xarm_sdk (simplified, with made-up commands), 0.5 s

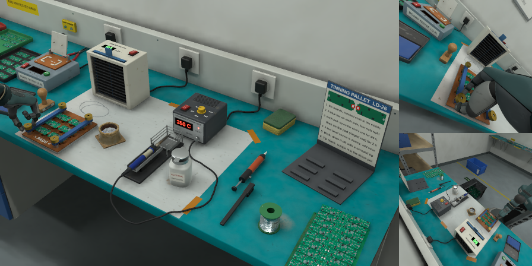R 400 301 49, 0 0 -100, 77 63 0, 13, tips 15 26 124, 15 65 126, 6 44 71. Base. Camera 832 -947 917, 6 80 -60, 100 -7 0
arm.set_servo_cartesian([399.7, 300.6, 48.6, -180.0, -0.2, 129.4])
arm.set_gripper_position(112)
arm.move_thumb(14.6, 26.5, 124.3)
arm.move_index(15.5, 64.5, 125.5)
arm.move_middle(6.2, 43.7, 71.0)
base.move(0.0, 0.0, 0.0)

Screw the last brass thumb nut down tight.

arm.set_servo_cartesian([399.9, 300.6, 49.0, -179.9, -0.2, 129.3])
arm.set_gripper_position(54)
arm.move_thumb(-2.0, 31.9, 124.3)
arm.move_index(32.5, 60.0, 125.6)
arm.move_middle(6.2, 43.7, 70.3)
